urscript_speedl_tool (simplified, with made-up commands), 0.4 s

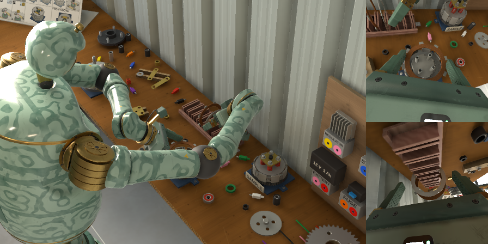R 81 1290 1496, -37 76 53, -83 0 -56, 110. L -50 1266 1337, 76 64 16, 19 1 -98, 92. Base. Camera 1363, -2 65 76, 100 4 0

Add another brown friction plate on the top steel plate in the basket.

right: speedl(in_tool([0.000, 0.003, 0.056, 0.01, -0.03, 0.01]), a=5)
right: rq_move(1)
left: speedl(in_tool([-0.039, -0.002, 0.034, -0.01, 0.00, -0.01]), a=5)
left: rq_move(53)
set_base([0.000, 0.000, 0.000])
